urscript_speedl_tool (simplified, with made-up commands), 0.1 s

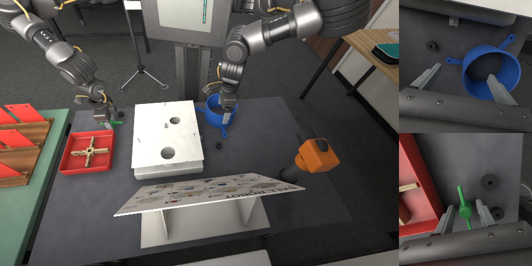R -353 648 499, 0 100 0, -14 0 99, 45. L 125 556 513, 0 100 1, -9 -1 100, 98. Base. Camera 667, 4 81 58, 100 -5 0

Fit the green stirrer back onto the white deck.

right: speedl(in_tool([0.000, 0.000, 0.000, 0.00, 0.00, 0.00]), a=5)
right: rq_move(151)
left: speedl(in_tool([-0.009, -0.002, 0.003, 0.00, 0.00, 0.00]), a=5)
left: rq_move(28)
set_base([0.000, 0.000, 0.00])
